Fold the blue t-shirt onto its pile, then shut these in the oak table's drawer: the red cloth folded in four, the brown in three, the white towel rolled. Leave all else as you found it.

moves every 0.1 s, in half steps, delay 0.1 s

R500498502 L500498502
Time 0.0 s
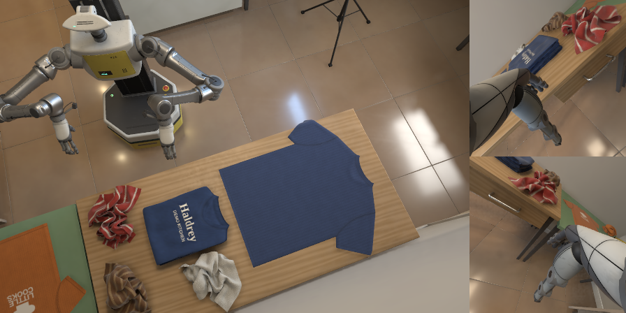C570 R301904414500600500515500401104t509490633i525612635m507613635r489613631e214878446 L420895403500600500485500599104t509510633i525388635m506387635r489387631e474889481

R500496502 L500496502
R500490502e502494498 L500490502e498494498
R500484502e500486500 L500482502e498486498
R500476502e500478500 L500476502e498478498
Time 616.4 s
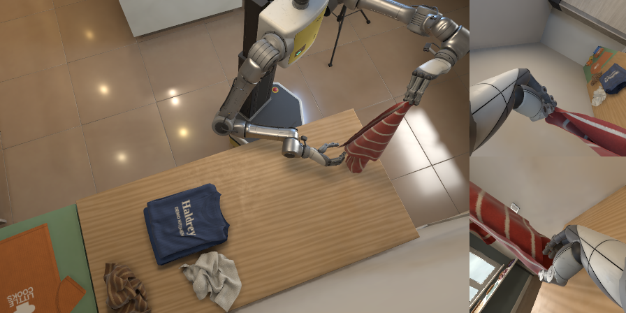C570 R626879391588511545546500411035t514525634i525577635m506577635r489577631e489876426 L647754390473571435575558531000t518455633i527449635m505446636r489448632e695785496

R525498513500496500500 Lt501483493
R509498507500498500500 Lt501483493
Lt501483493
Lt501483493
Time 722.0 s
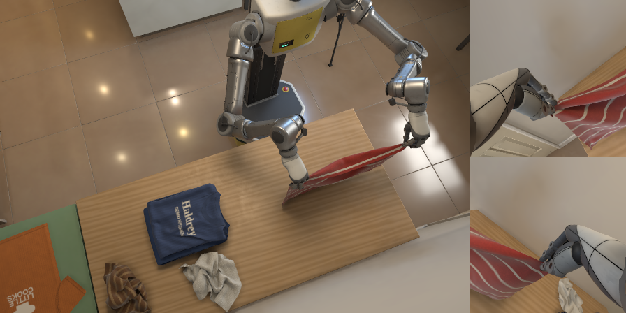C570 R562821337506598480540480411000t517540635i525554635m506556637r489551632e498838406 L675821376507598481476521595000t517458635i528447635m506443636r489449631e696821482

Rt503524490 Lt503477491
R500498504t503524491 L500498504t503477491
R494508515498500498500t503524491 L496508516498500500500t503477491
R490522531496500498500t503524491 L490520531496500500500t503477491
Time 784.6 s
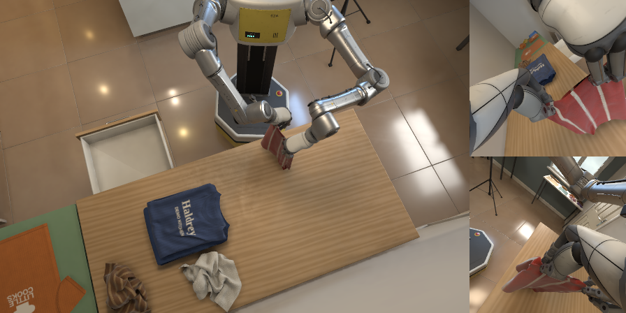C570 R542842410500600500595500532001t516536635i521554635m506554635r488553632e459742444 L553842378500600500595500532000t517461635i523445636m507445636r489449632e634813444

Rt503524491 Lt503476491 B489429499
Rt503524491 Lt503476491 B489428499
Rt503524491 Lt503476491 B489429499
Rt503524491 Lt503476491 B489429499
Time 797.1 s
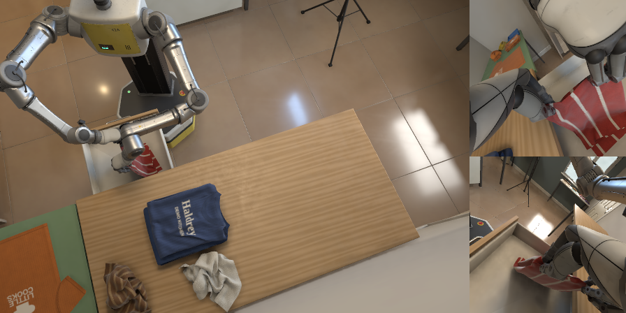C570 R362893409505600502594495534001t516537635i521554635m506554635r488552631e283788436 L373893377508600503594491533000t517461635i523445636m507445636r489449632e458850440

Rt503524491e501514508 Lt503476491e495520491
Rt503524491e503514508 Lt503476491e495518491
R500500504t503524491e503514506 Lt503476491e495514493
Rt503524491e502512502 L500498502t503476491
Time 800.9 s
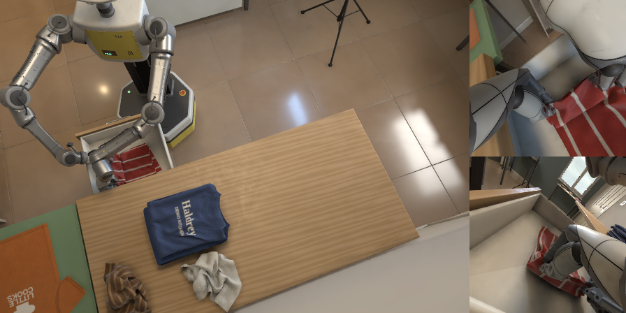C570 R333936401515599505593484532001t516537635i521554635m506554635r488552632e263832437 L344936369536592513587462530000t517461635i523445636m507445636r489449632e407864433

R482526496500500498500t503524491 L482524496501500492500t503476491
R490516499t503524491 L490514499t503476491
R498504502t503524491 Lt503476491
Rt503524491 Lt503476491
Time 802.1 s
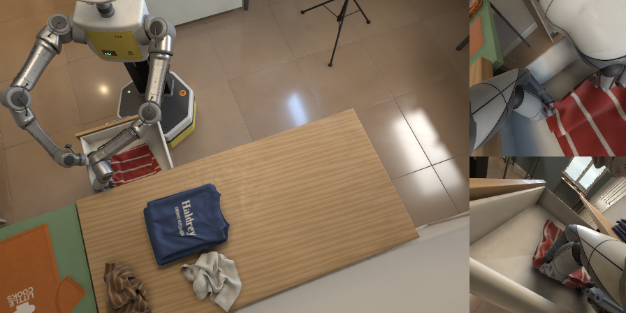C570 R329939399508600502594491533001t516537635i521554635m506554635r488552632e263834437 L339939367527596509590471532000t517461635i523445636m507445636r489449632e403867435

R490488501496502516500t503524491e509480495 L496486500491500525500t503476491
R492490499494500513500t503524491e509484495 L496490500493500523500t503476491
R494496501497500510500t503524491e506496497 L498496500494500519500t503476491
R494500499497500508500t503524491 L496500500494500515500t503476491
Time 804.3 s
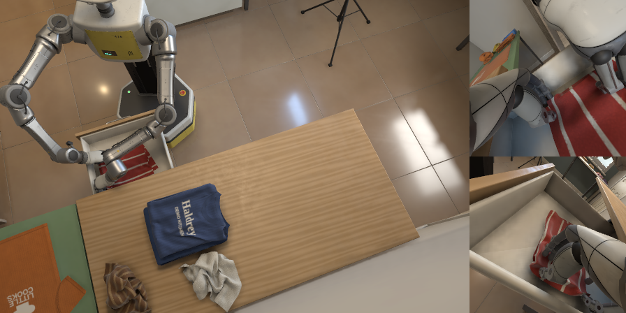C570 R324939398490599496594510532025t515530634i525571636m507571635r488571631e265828436 L335939366497600499594503533025t515470634i525429635m507429635r489429631e419876438

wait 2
R500496500t500499500i500502500m500502500r500502500 L502496502t500501500i500498500m500498500r500498500
R502486502t500498500 L502486502
R502474502500500498500 L502472502500500498500
R502466502 L504464502t500501500
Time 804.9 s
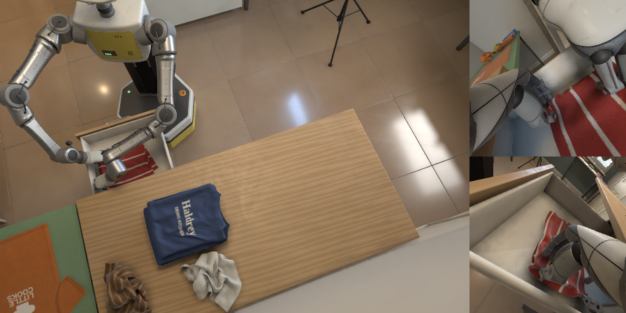C570 R324938398491599496594510532027t515529634i525572636m507572635r488573631e265827436 L335938366497600499594503533027t515471634i525427635m507428635r488427631e419876437

R502466502502500498500 L504466502500500498500
R504468502502500498500 L502468504
R502468502 L502468502502500498500
R502466502500500498500 L502466502
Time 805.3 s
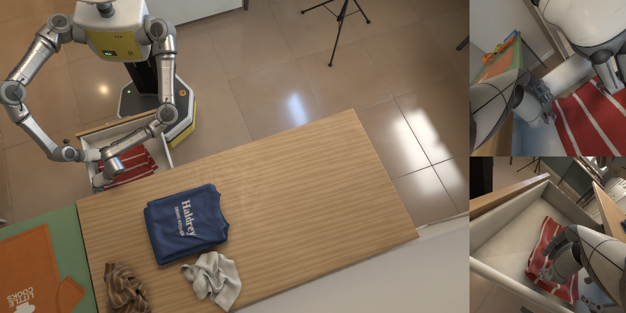C570 R325931398492600497594508533028t515528634i525573636m507573635r488573631e264822437 L336931366499600499594501533028t515471634i525427635m507427635r488427631e421873436

R502468502 L504466502500500498500
R502480502500500498500 L504478502
hold
hold
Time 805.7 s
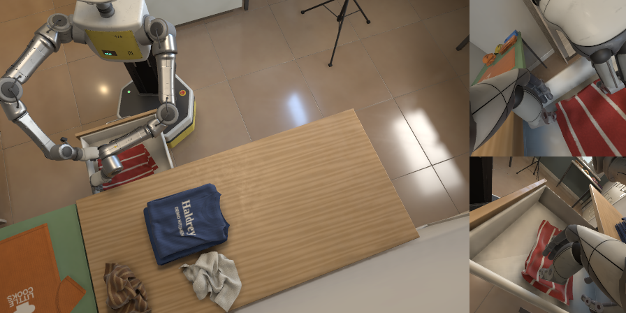C570 R325925398494600497594507533028t515528634i525573636m507573635r488573631e262818438 L336925366500600500594500533028t515471634i525427635m507427635r488427631e422870435

R504462502502504496500t500499500i500501500m500501500r500501500 L505462507500496500500t500501500i500499500m500499500r500499500
R505424507503510492500 L509424509500490500500
R505410509503512492500 L511410511500488500500r500499500
R501416506503512492500t500499500i500502500m500502500r500502500 L513416510500488500500t500502500i500498500m500498500r500498500
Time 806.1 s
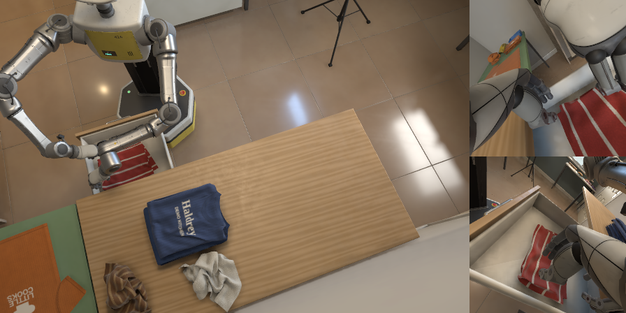C570 R325915399497600499596503528029t515528634i525573636m507573635r488574631e259814440 L337915367500600500593500538029t515472634i525426635m507426635r488426631e425868434

R494440499503518494500t499495500i500505500m500505500r500505500 L524438505500480500500t499506500i500495500m500495500r500494500
R482464496500524498500t499493500i500507500m500507500r500508500 L536464506502472500500t499507500i500493500m500493500r500492500e536492502
R478474495500526500500m500506500 L542474505502468500500t499506500r500494500
R478472495500526500500 L542474505500468500500
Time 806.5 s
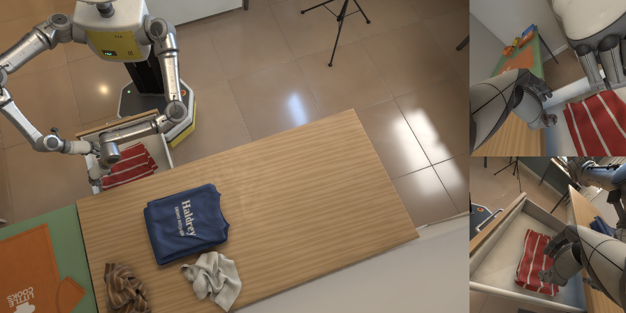C570 R323904398500600500599500513040t514523634i525579636m507579635r488580631e253805446 L343903368500600500585500553041t514478634i525421635m507421635r488420632e433864433

R478472495500526500500 L539472507500468500500
R478472495500526500500 L539472507500468500500
R478474495500524500500 L542474505500468500500
R478472495500524500500e480490520 L542474505500468500500
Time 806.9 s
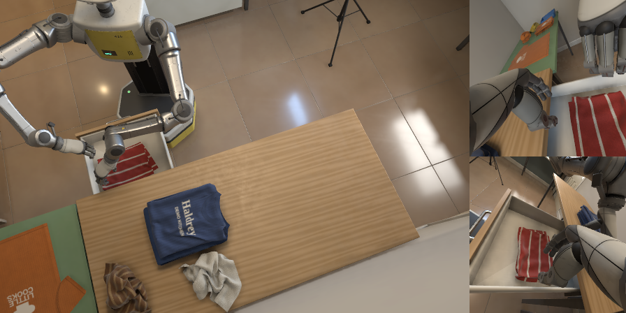C570 R318898397500600500600500493044t514521634i525581636m507581635r488582631e248800451 L352898369500600499569501572044t514480634i525419635m507419635r488418632e441865435

R478472497500526500500e475496521 L542474505500468498500
R476472495500526500500 L540474505502470498500
R476472495500526500500 L540472505502470498500
R478472495500526500500 L540472505500468500500
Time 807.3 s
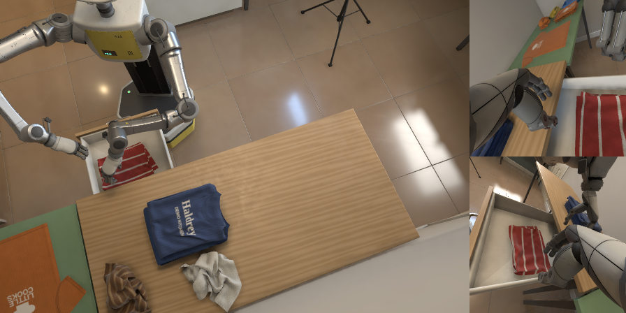C570 R313892395500600500597500474044t514521634i525581636m507581635r488582631e243797456 L361892369500600500549500587044t514480634i525419635m507419635r488418632e446865437

R478472495500526502500e488486519 L539474507500468500500
R480474496500524502500e486494516 L537476506500470498500
R488484497500514500500e493498507 L524484503500482498500
hold
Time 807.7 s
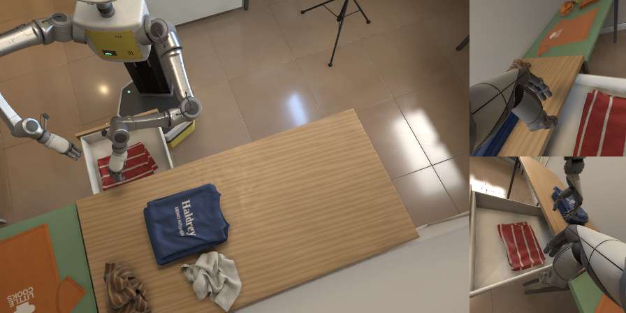C570 R308887394500600500590500457044t514521634i525581636m507581635r488582631e240793462 L369887370500600500528500596044t514480634i525419635m507419635r488418632e449864438

hold
hold
hold
hold
R502496504 L502496504
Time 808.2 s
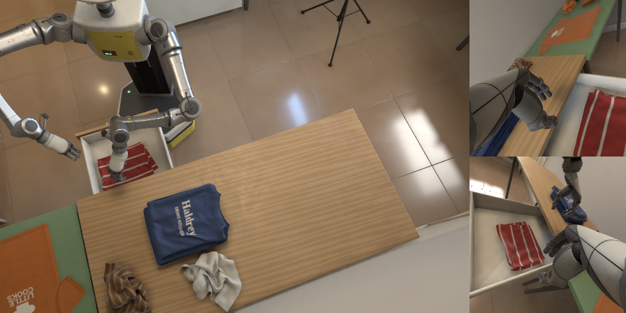C570 R308887394500600500590500456044t514521634i525581636m507581635r488582631e239792462 L369887370500600500528500596044t514480634i525419635m507419635r488418632e449864438

R502496504
hold
hold
R502496502
R502490502e502496496 L500490502e498488498
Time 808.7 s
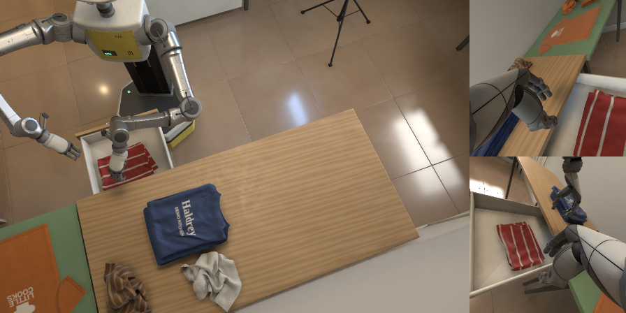C570 R308887394500600500590500456044t514521634i525581636m507581635r488582631e239792462 L369887370500600500528500596044t514480634i525419635m507419635r488418632e449864438

R502478502e503484494 L500478502e498476498
R502466502e503472494 L502466502e498466500
R502456502e502462496 L502456504e498460500
R502446502e502456498 L502446504e496454498
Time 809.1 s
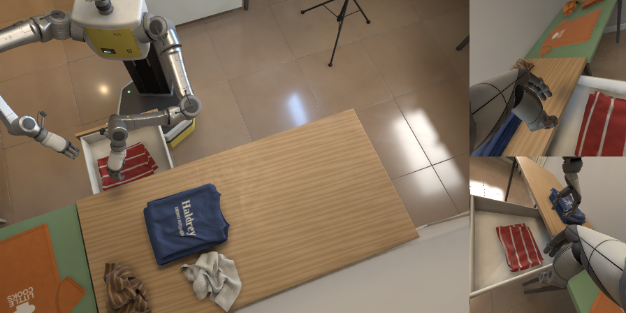C570 R308880394500600500590500456044t514521634i525581636m507581635r488582631e239785462 L369880370500600500528500596044t514480634i525419635m507419635r488418632e450856437

R502446502e502456498 L502448502e496454498
R502450502e502458496 L502452502e496454498
R502456502e503462494 L502456502e496458500
R502456502e503460494 L502454502e496456500
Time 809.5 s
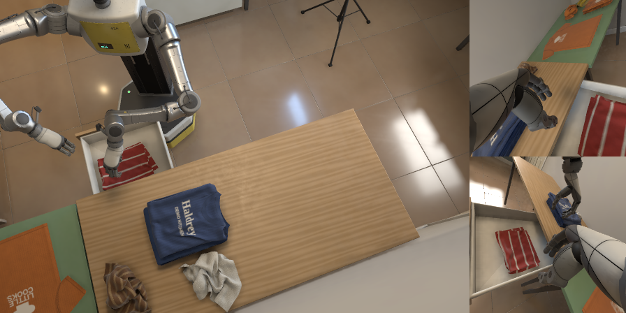C570 R308870394500600500590500456044t514521634i525581636m507581635r488582631e239777463 L369870370500600500528500596044t514480634i525419635m507419635r488418632e450849437

R502454502e503460494 L502454502e496456498
R502454502e502460496 L502454502e496456498
R502456502e503462494 L502456502e496458498
R502458502e503464494 L502458502e496460500
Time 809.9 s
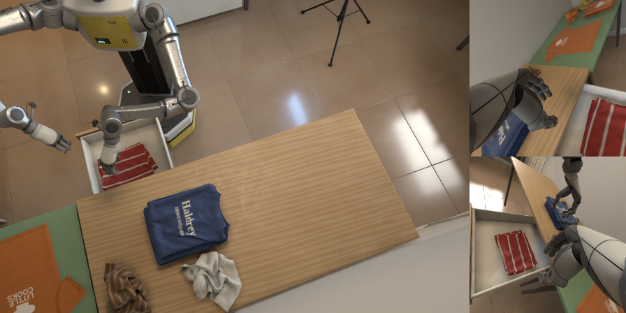C570 R308860394500600500590500456044t514521634i525581636m507581635r488582631e239768463 L369860370500600500528500596044t514480634i525419635m507419635r488418632e450839437

R502458502e503464494 L502458502e496460500
R502462502e503466492 L502462502e498462500
R502474502e503474490 L502474502e498468502
R502488502 L502488502
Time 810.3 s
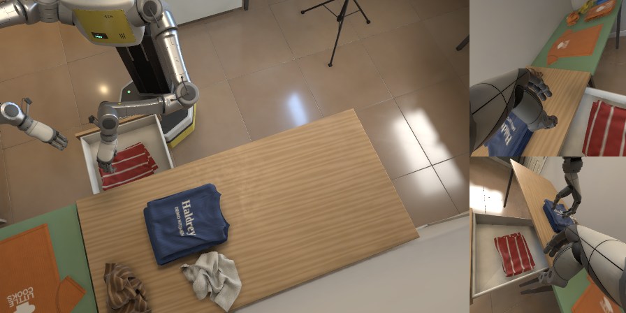C570 R308852394500600500590500456044t514521634i525581636m507581635r488582631e239759463 L369852370500600500528500596044t514480634i525419635m507419635r488418632e450830437

hold
hold
hold
hold
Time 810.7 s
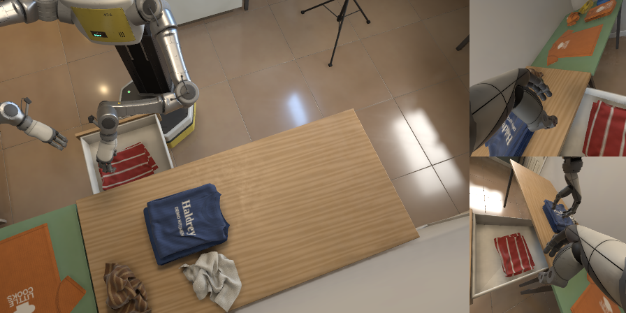C570 R308852394500600500590500456044t514521634i525581636m507581635r488582631e239757462 L369852370500600500528500596044t514480634i525419635m507419635r488418632e450828437

hold
R506494499498500498500
R520490488493504493500
R538482472488508486500
R553474458480512480500e498532486
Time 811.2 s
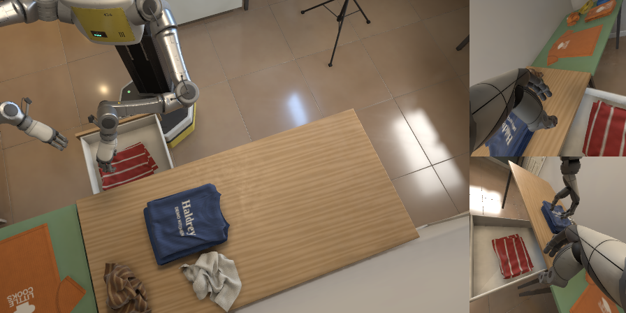C570 R310851393503600498589497455044t514521634i525581636m507581635r488582631e239758462 L369851370500600500528500596044t514480634i525419635m507419635r488418632e450828437

R559464445477518473500e492548485
R554456434475526471500e488558486
R537454428475536473500
R512462429481544478500e479578493
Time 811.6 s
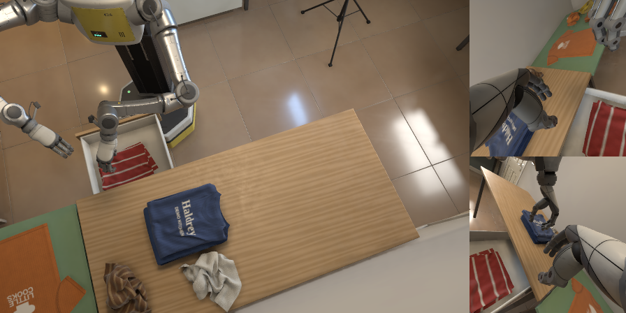C570 R322843379519596482580474446044t514521634i525581636m507581635r488582631e238766459 L369852370500600500528500596044t514480634i525419635m507419635r488418632e450828437

R485472436488550482500e476586497
R461494455499552490500e475588503
R443516475510550497500e477588507
R428534497519544508500e476588511
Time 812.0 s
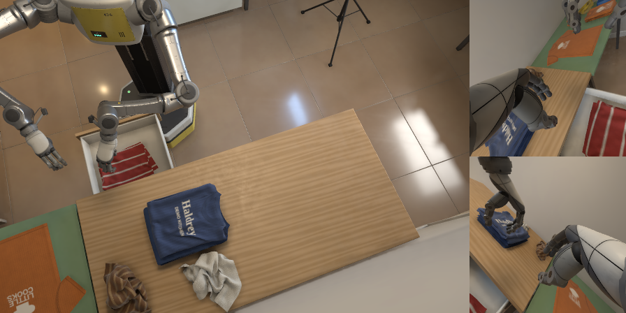C570 R320838365521592468553461424044t514521634i525581636m507581635r488582631e233780459 L369852370500600500528500596044t514480634i525419635m507419635r488418632e450828437

R423544521526532517500e478580514
R426548544532520520500e484570516
R435550557536508518500e486564518
R446540564536500516500e488554519
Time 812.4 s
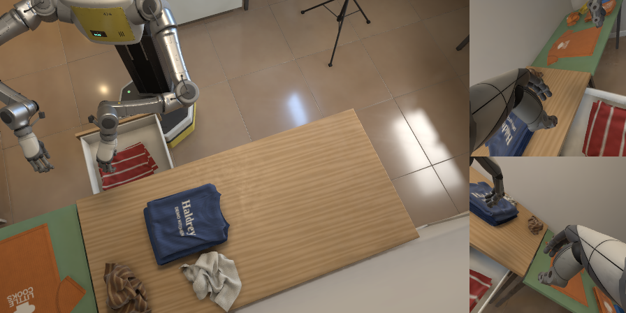C570 R303848369506598483534482408044t514521634i525581636m507581635r488582631e228797464 L369852370500600500528500596044t514480634i525419635m507419635r488418632e450828438

R458534565535494514500e490542517
R469522559529492511500e495530511
R480514548521492509500e497524508
R489506529513496506500e502514500
